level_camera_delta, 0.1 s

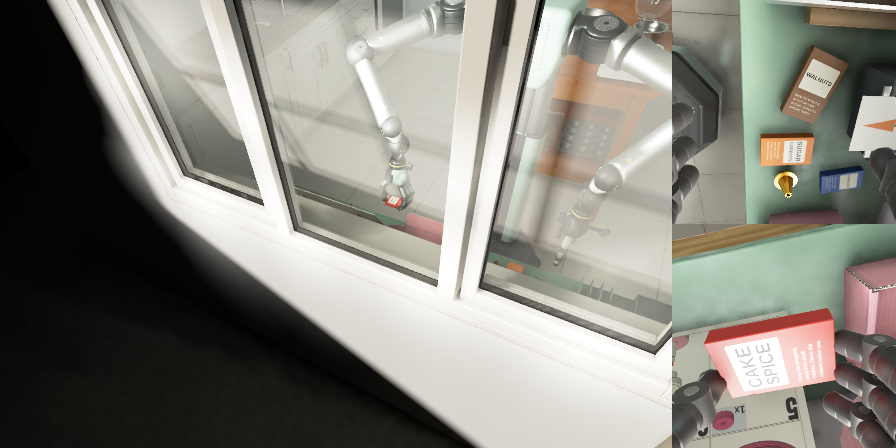R 98 1201 1233, -8 97 -23, 79 -7 -60, 70, tips 0 -47 145, 23 39 147, 0 41 147, -23 33 146. L 616 1193 940, -15 99 -7, -52 -14 -84, 115, tips 0 67 145, 23 -66 146, 0 -66 146, -23 -66 146. Base. Camera 1365, -8 72 69, 99 11 0

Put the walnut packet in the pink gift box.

R504527499500500501485t500507500i500495500m500492500r500499500 L491531486504466506501t500500500i500500500m500500500r500500500 B500500500
